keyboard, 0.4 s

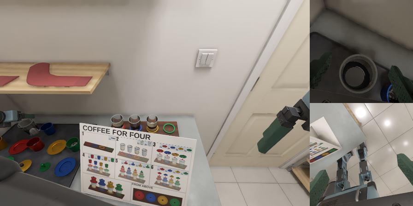R 255 207 103, 0 100 0, 92 0 -39, 110. L -717 498 465, -17 74 65, 97 -1 26, 92. Base. Head 15 40. Camera 621, 0 64 77, 100 0 0

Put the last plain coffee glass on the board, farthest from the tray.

L> d2 f34 w3
